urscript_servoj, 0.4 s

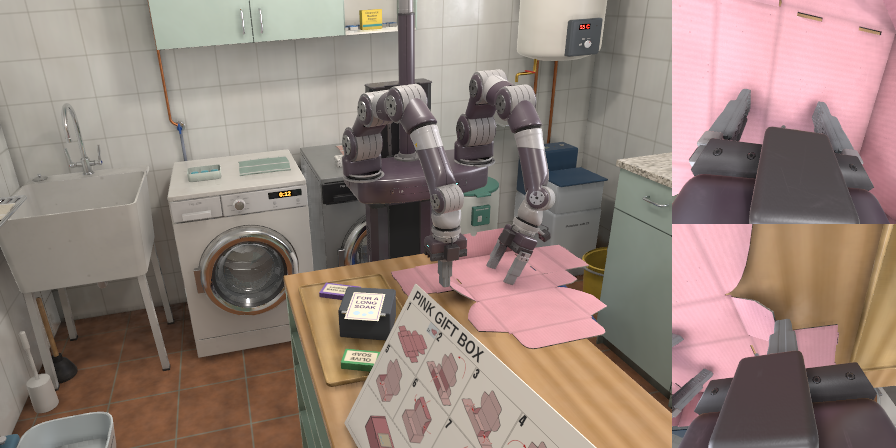R joints -11 41 23 80 -1 35 11, 499 -105 52, 0 -1 -100, 1 -100 1, 0. L joints -1 27 58 67 46 38 -129, 450 82 20, 0 -44 -90, -100 0 0, 85. Torso joints 756. Base. Camera 1630 -613 746, -90 19 -39, 23 97 -6
servoj([-0.1934, 0.7192, 0.4043, 1.4009, -0.0141, 0.6156, 0.1981]) # right
rq_move(255) # right
servoj([-0.0195, 0.4625, 1.0149, 1.1704, 0.8103, 0.6555, -2.2473]) # left
rq_move(25) # left
set_torso([0.756])
set_base([0.000, 0.000, 0.0000])

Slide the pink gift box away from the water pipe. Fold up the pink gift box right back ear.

servoj([-0.1557, 0.7691, 0.4232, 1.3795, -0.0058, 0.5697, 0.1506]) # right
servoj([-0.0218, 0.4870, 1.0184, 1.1546, 0.8162, 0.6474, -2.2527]) # left
rq_move(24) # left
set_torso([0.755])
set_base([0.000, 0.000, -0.0002])
